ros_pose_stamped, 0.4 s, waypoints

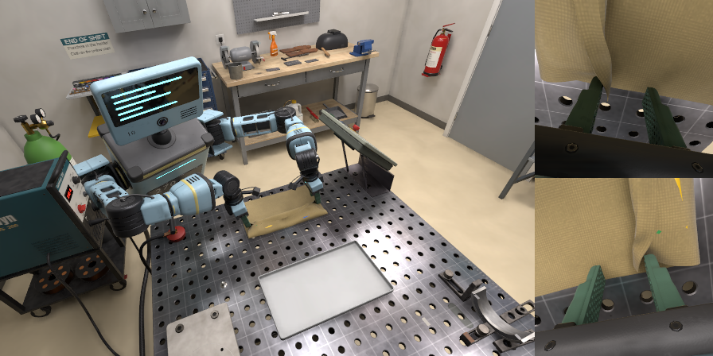R 460 98 30, 8 19 -98, 91 -41 0, 42. L 575 378 29, 9 19 -98, -91 42 0, 42. Base. Camera 1079 -277 807, -60 49 -63, 68 73 -8
right_pose: {position: {x: 0.4600, y: 0.0983, z: 0.0301}, orientation: {x: -0.836, y: -0.540, z: -0.085, w: 0.056}}
right_gripper: {position: 0.0422}
left_pose: {position: {x: 0.5754, y: 0.3785, z: 0.0293}, orientation: {x: -0.537, y: 0.837, z: 0.058, w: 0.089}}
left_gripper: {position: 0.0416}
base: {forward: 0.0000, left: 0.0000, turn_left: 0.000}

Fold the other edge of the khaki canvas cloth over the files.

right_pose: {position: {x: 0.4297, y: 0.1273, z: 0.0312}, orientation: {x: -0.835, y: -0.542, z: -0.086, w: 0.053}}
right_gripper: {position: 0.0342}
left_pose: {position: {x: 0.5247, y: 0.3784, z: 0.0307}, orientation: {x: -0.536, y: 0.839, z: 0.053, w: 0.084}}
left_gripper: {position: 0.0336}
base: {forward: 0.0001, left: 0.0002, turn_left: 0.000}
